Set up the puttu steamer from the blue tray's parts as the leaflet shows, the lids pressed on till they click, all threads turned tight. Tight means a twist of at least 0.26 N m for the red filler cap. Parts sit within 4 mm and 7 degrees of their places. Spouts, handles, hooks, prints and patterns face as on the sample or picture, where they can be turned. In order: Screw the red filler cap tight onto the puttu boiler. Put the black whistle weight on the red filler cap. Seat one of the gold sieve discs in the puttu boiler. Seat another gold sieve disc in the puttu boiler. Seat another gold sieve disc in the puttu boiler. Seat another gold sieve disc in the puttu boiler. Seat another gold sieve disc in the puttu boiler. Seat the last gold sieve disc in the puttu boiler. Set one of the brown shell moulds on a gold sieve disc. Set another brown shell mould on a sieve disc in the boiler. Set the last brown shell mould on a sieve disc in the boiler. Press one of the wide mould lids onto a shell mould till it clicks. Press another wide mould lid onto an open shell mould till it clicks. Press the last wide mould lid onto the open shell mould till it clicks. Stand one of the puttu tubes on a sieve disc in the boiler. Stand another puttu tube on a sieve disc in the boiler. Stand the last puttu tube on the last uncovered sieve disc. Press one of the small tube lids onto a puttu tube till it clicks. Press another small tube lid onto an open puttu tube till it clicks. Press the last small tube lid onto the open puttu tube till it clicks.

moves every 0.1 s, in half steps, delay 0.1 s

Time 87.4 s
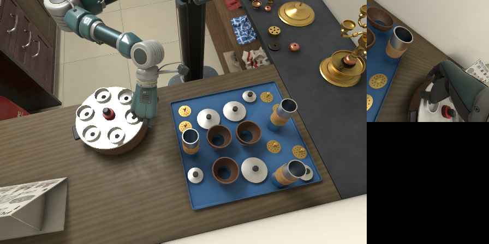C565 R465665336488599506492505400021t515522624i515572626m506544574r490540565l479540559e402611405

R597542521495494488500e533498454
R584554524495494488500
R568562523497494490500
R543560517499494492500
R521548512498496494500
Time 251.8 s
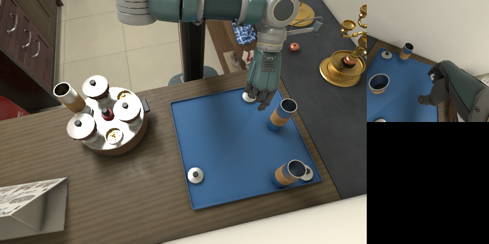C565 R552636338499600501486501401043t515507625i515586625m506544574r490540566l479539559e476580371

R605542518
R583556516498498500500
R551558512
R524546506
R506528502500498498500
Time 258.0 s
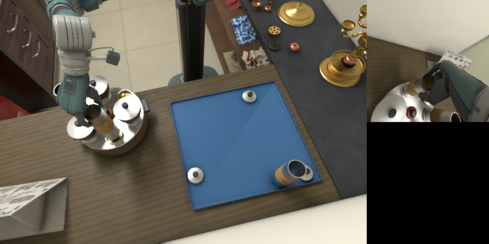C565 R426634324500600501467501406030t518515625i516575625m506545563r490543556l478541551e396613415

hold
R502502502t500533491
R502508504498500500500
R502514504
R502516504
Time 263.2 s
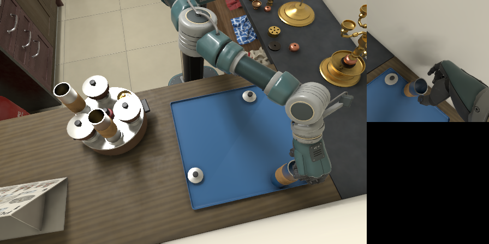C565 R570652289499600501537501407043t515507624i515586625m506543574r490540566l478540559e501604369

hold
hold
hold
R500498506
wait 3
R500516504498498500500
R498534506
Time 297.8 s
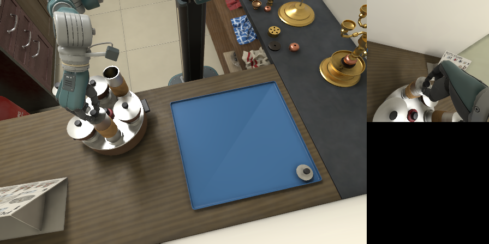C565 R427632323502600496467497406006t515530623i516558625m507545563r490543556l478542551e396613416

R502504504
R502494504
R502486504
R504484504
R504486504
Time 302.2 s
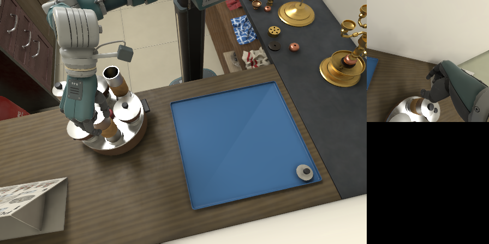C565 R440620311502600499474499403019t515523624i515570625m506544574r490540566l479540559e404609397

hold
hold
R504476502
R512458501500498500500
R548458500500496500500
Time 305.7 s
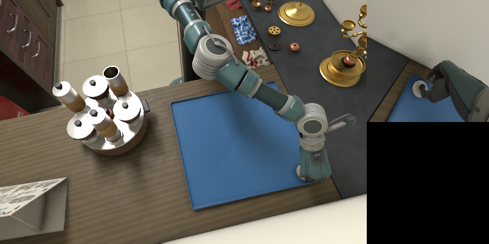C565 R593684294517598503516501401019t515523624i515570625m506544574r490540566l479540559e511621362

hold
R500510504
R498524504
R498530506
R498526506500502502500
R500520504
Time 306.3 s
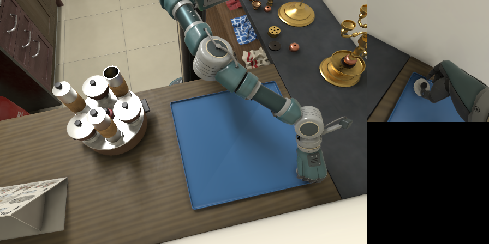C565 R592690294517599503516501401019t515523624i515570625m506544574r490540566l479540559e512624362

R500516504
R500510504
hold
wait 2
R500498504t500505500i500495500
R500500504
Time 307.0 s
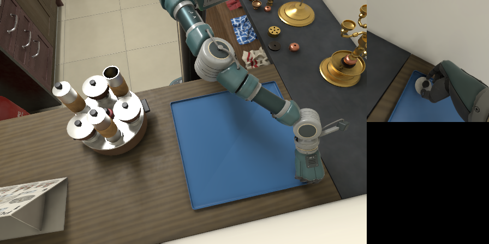C565 R592693294516599503515501401018t515523624i515570625m506544574r490540566l479540559e513625363

Rt500505500i500495500
R500502504t500504500i500495500
R500500504t500504500i500495500
R500496504t500504500i501494500
R500494504t500499500i501493500
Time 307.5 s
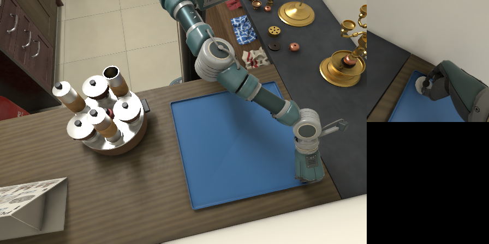C565 R593693294516599503516501401009t515530624i515564626m506544574r490540566l479540559e513625363

R500490504t500505499i501494499
R498474504t501516495i502485494m500500497r500500498l500500499
R494456506t503528490i504478490r500500497l500500497
R475434512t504530488i505475488m500500497
R450420522i505474488m500500497r500500497l501501498
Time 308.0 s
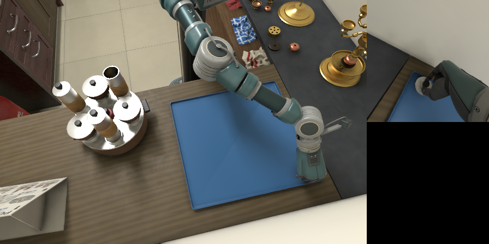C565 R592688294516599503516501401006t515531624i516560626m506544572r490540565l479540558e511622362

R421422534i503473487m500500497r500500497l501501498
R402432545500500500500m500500497l501501498
R390442548m500500497r500500497l500500498
R388448550
R386452552502502500500m500500497r500501497l500500498
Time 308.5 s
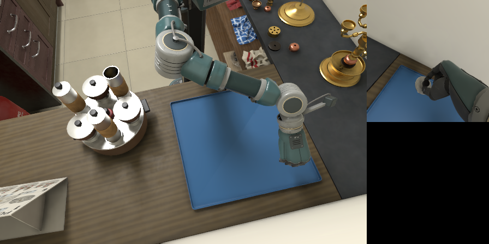C565 R571670303517599502515500401005t514532624i518560626m506544568r490540561l479541554e481608355

R388452552
R388452550t506528489m500500497r500501498l500501498e380476527
R388452550e385478536
R386454550e382488545
R386454552502502502500i503473487m500501499r500501499e386494554
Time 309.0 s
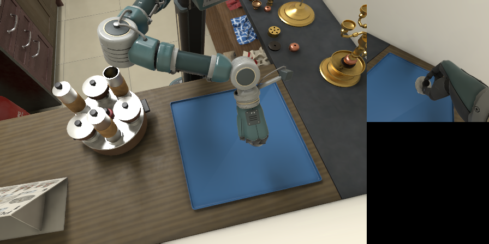C565 R542657316517598502514500401005t514532624i518560626m506544564r490541557l478541552e449601360

R386452550
R388452550
R388452550r500501499
R386452550
R386452550502502500500
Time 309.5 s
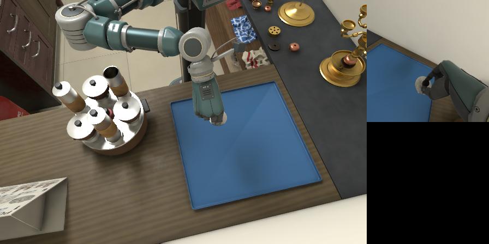C565 R509644330517599502513500401005t517532624i515560625m506545563r490542556l478542551e416604382

R386452552
R388452552
R388452550
R388452550
R386452550500502500500e468560586
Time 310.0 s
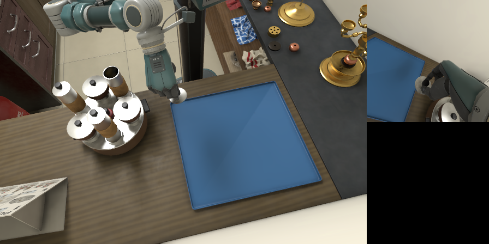C565 R482632341517598502512500401005t517532624i515560625m506545563r490543556l478542551e401613402

R386452550e481560573
R388452550
R386456550502500502500
R386462550
R394486546502500500500e493534570
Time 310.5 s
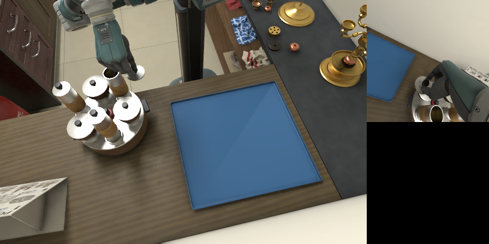C565 R452620354518598502510500401005t517532624i515560625m506545563r490543556l478542551e396627420

R409510541e494522584
R440530528t501528489e496518576
R473536514
R494528504
R500512500
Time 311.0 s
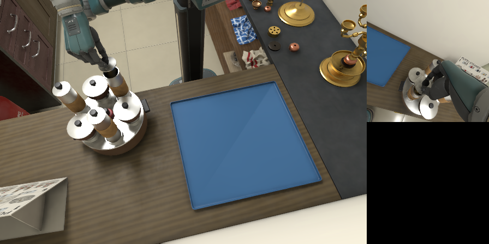C565 R432624363518598502510500401005t517532624i515560625m506545563r490543556l478542551e395634439

hold
R502500500
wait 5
R504500500
hold
R504500500
hold
hold
R502502502500500502500t500528488
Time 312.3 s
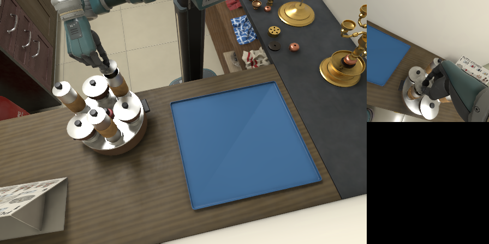C565 R432626362518598502510501401005t517532624i515560625m506545563r490543556l478542551e395634439

R504504502498500504500
R504506504498500506500
R502508504
R502514502
R502516500500500502500
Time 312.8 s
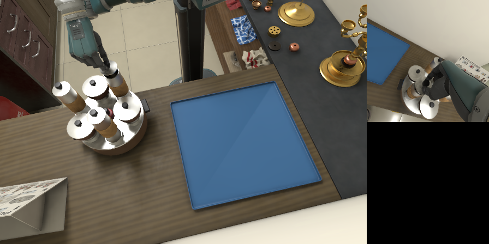C565 R432628363515599501510500401005t515532624i515560625m506545563r490543556l478542551e395635441

R504516500
R504514500
R502512502
R502510500
R502510500
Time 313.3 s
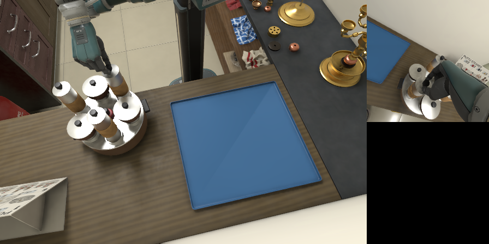C565 R432632363514599501510500401005t515532624i515560626m506545563r490543556l478542551e396636443

R502514500e504512506
R502518500
R502524500
Rt503527489
hold
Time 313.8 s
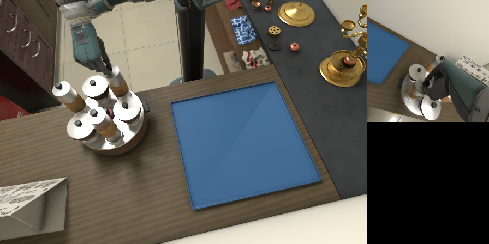C565 R432632363514599499510498401005t515532624i515560625m506545563r490543556l478542551e396637444

hold
R502530500
R502534500
R502538500
R502542498
hold
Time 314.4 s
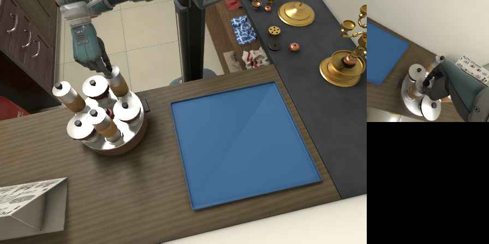C565 R432632363514599499510498401005t515533624i515560625m506545563r490543556l478542551e396637444

hold
R502532500
R502520500
R502510502
R502500504
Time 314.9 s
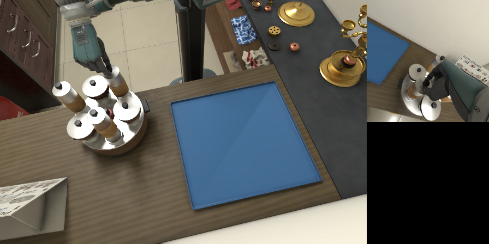C565 R432632362514599500510499401005t515532624i516560625m506545563r490543556l478542551e396636444

R504492504e500502494
R504486502
R504484500
R504488500
hold
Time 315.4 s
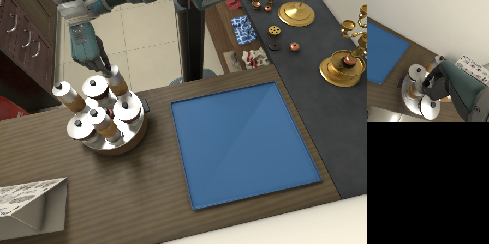C565 R432630362514599501510500401005t515532624i516560625m506545563r490543556l478542551e396636442

hold
hold
R502506502
R504512502
R504512502
R502508502
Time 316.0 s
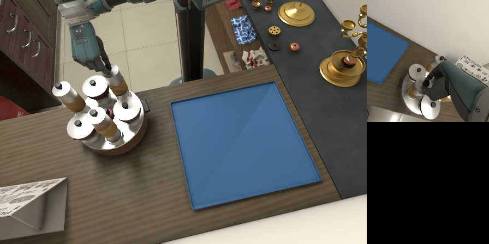C565 R432632363514599501510500401005t515532624i516560625m506545563r490543556l478542551e396636443

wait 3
Rt501514496i502486495
R502500500t500501500i500499500
R504498500t500499500i500501500
R504498500t500499500i500502500
R502496500t500499499i500502499
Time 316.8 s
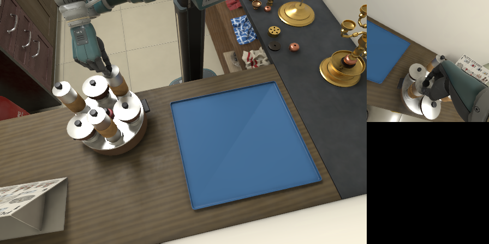C565 R432632363514599501510500401008t515530624i515562626m506545563r490543556l478542551e396637444

R502490500t500498500i500502500
R502478500t500492500i499508500m500498503r500500503l500499501
R504462500t500488500i499513500m500499504r500499504l501498505
R502434502t500484500i500516500m500499507r500498507l500499504
R504410504i500512500m500499507l500499503e489452457
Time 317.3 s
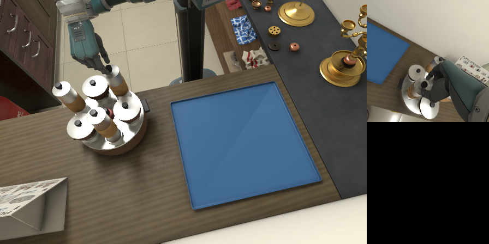C565 R432626363514599501510500401023t515520624i515573625m506544566r490542559l479540554e395632439

R507402513m500500506r499501503l500500502e488436469
R512412521m500500504r500500502e491434483
R512458521r500500502l500500502e496466504
R509506515e498498526
R503522508r500499501l500500502e500510526
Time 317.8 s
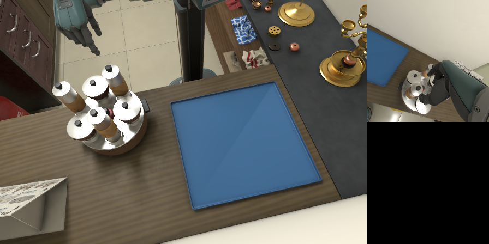C565 R434608366514599501510500401037t515511624i515582625m506543574r490541565l478540557e393621436

R502512504r500499501
R502504500l501500501
hold
hold
hold
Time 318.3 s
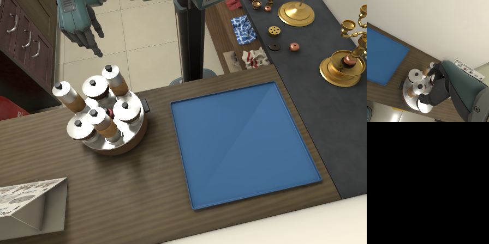C565 R434610367514599501510500401037t515511624i515582625m506543574r490540566l479540559e393622437

hold
hold
hold
hold
hold
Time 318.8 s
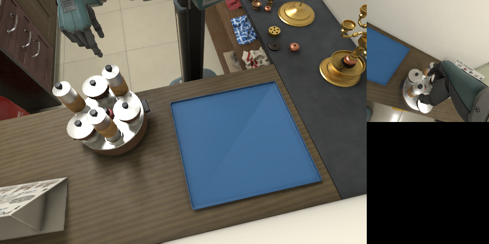C565 R434610367514599501510500401037t515511624i515582625m506543574r490540566l479540559e393622437

hold
hold
hold
hold
hold
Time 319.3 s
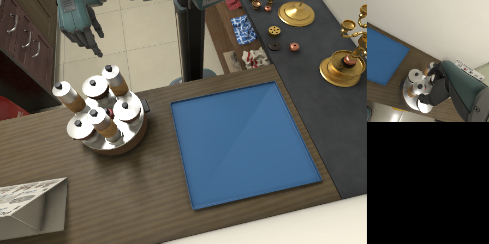C565 R434610367514599501510500401037t515511624i515582625m506543574r490540566l479540559e393622437

done
